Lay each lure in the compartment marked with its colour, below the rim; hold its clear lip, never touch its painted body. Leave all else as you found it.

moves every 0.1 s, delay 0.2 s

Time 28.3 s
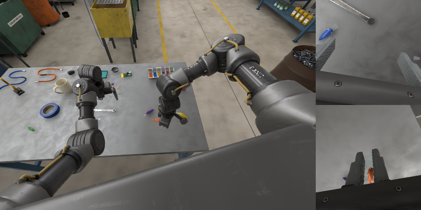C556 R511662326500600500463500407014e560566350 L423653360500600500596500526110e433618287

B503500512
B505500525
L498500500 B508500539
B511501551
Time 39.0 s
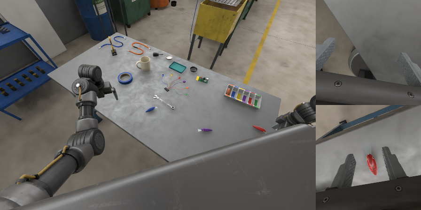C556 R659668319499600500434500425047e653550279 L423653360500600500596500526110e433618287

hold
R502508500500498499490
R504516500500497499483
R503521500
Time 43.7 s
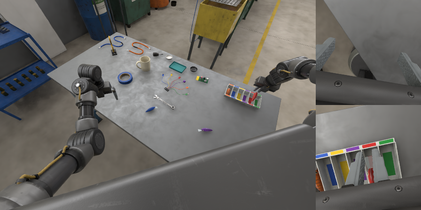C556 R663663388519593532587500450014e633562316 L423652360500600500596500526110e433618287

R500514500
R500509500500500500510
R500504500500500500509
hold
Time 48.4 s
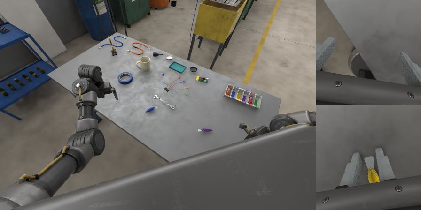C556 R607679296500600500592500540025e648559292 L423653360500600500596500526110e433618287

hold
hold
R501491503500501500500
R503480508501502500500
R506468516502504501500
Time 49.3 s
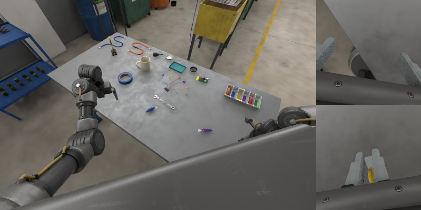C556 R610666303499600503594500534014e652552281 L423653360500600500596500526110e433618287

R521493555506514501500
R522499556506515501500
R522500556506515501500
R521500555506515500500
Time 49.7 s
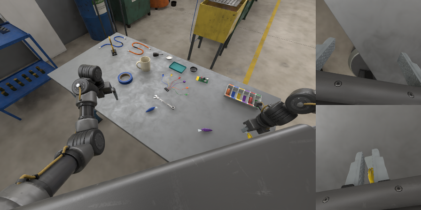C556 R618660323498599510599500516014e652551283 L423653360500600500596500526110e433618287

R521499556506515499500
R521499555506514499500
R522499555507514499500
R522500555507515499500
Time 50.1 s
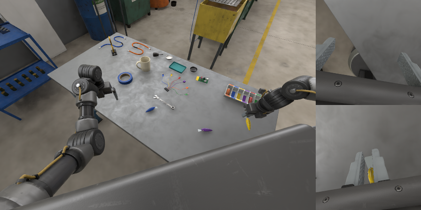C556 R627660346501598518600500495014e649553292 L423653360500600500596500526110e433618287

R521500554506515498500
R521500555506515498500
R521499555506514497500
R522500555506514497500
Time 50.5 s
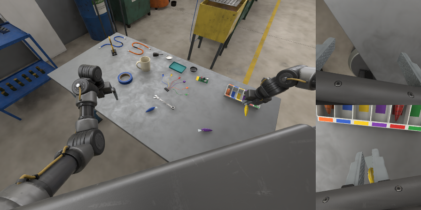C556 R635660367506597525597500475014e643557303 L423653360500600500596500526110e433618287

R521500554506514497500
R519501548505513497500
R514501537504511497500
R508501522
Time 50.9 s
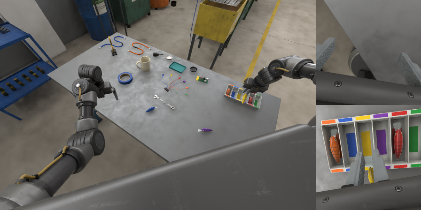C556 R644660389514594531590501457014e632563317 L423653360500600500596500526110e433618287

hold
R501500500501500499500
hold
hold
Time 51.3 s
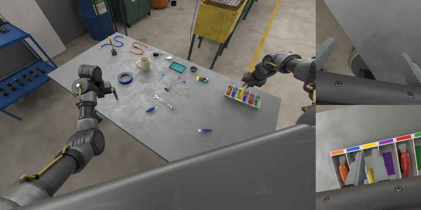C556 R647661397518593532587500450014e628565321 L423653360500600500596500526110e433618286

hold
R500509500
R500518500
R499523500
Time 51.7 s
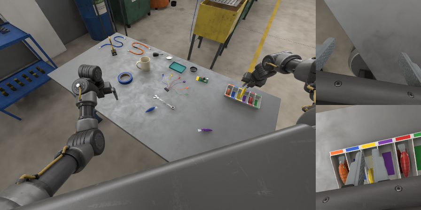C556 R647661397519593532587500450014e628566321 L423653360500600500596500526110e433618287

R500519500
R500514500
R500508499500500500510
R499504500500500500509
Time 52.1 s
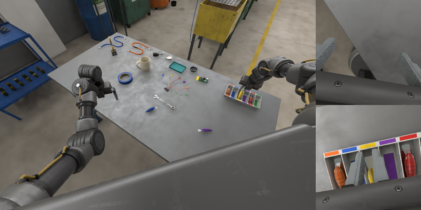C556 R647669397519593532587500450014e624571323 L423653360500600500596500526110e433618286

hold
hold
hold
hold
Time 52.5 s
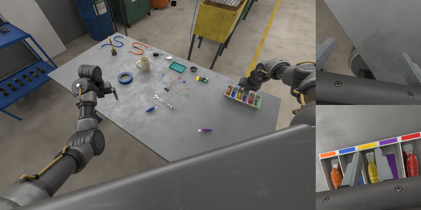C556 R647671397519593532587500450024e623572324 L423653360500600500596500526110e433618287

R491493498499501500505
R481487495499502501510
R467481493498504502500
R457481490497505502504e506482499
R448486489497506502500
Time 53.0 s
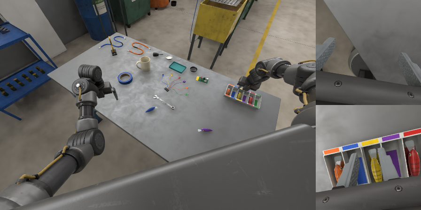C556 R642668396519593531586500448033e626568322 L423653360500600500596500526110e433618286

R444494488496506502505
R442500488496506502500
R441501489496506503505
R441500488496507503500
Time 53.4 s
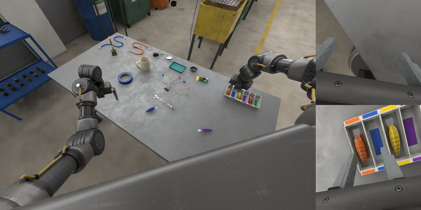C556 R622663392518595525581500442042e625565325 L423653360500600500596500526110e433618287

R440500488496507503500
R441500487496507503500e475504519
R441500488497507503500e474502519
R441499488497506503500e471505519
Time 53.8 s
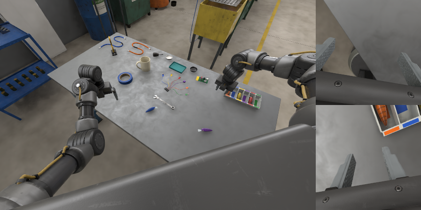C556 R601663387517596520576500435047e619567329 L423653360500600500596500526110e433618287

R441500487496506503500e469508518
R442500487496507503500e467508517
R442501487497507503500e465503518
R441500487497506503500e463498518
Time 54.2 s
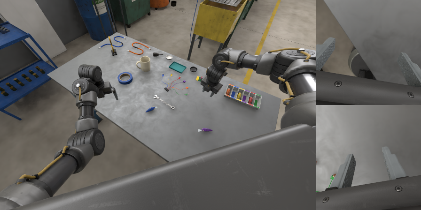C556 R575663382514598514569500428047e605570338 L423653360500600500596500526110e433618287

R441500487497506503500e459494519
R441499488497507503500e459494516
R441500488497507504500e456494515
R442500488497507504500e458498511
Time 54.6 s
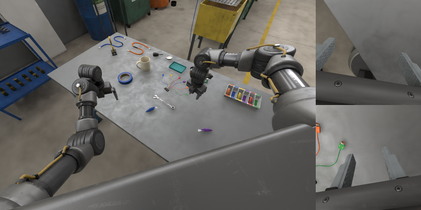C556 R555663377511599509563500422047e593569343 L423653360500600500596500526110e433618287

R441499488498506504500e456502509
R440500487498506504500
R441500487498507504500
R442503487497507504500
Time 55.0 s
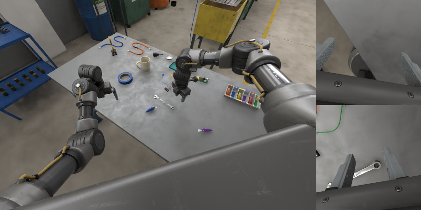C556 R531663372507600505555500417047e576568348 L423653360500600500596500526110e433618287

R444505488498506504500
R450509489498505503500
R461511491499504502500
R477508495500503502500
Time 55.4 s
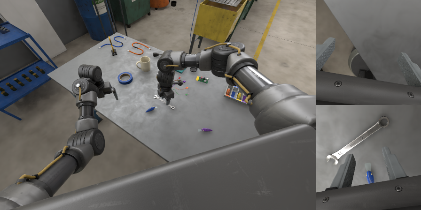C556 R505665367502600501547500412047e555573348 L423653360500600500596500526110e433618287

hold
hold
hold
hold
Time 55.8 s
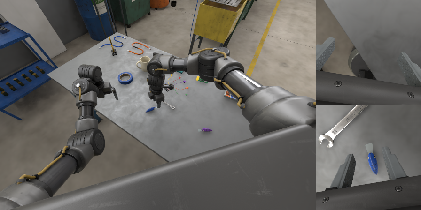C556 R497668365500600500543500410047e550575347 L423653360500600500596500526110e433618287

R501509500500499500490
R503517501499499500483
R503522501
R501519501500500500496
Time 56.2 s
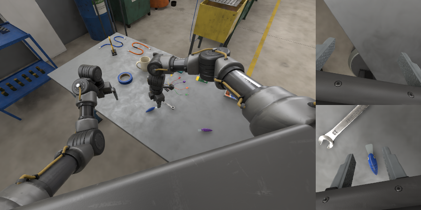C556 R498670365500600500544500410036e550577347 L423653360500600500596500526110e433618287

R500516500
R500512500
R500508500
R500506499
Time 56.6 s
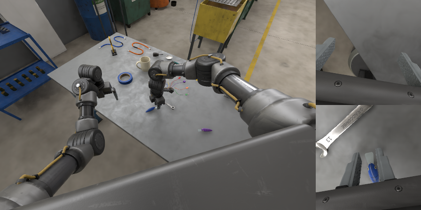C556 R498677365500600500544500410026e548581345 L423653360500600500596500526110e433618286

hold
hold
R500500500500500500481
hold
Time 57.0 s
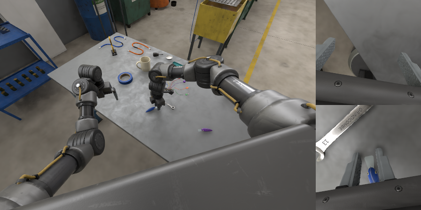C556 R498679365500600500544500410026e548582345 L423653360500600500596500526110e433618287

hold
hold
hold
hold
hold
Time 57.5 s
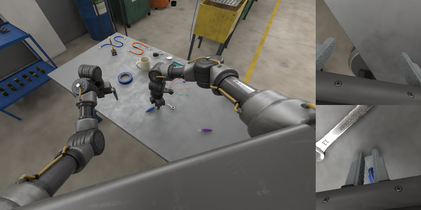C556 R498679365500600500544500410015e548582345 L423653360500600500596500526110e433618287

hold
R504490501
R510479502500499499500
R518467505501498499500e521476511
R527462506501497498500
R538464510501496497500e533468510
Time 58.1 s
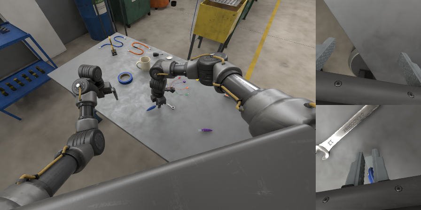C556 R501674366501600500545500411015e550579346 L423653360500600500596500526110e433618286

R548472512501494496500e537469507
R554484514501493496500e540476503
R557494514502493496500e542485499
R559499515502493496500e540491497
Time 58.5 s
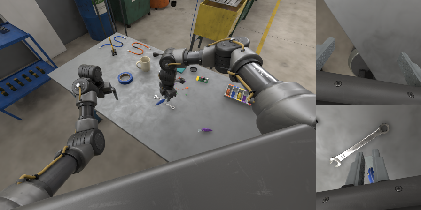C556 R519660371505600503552500415015e567565350 L423653360500600500596500526110e433618287

R559500515503493496500e540491495
R557500514502494496500
R557500514503494496500
R558499515503493496500
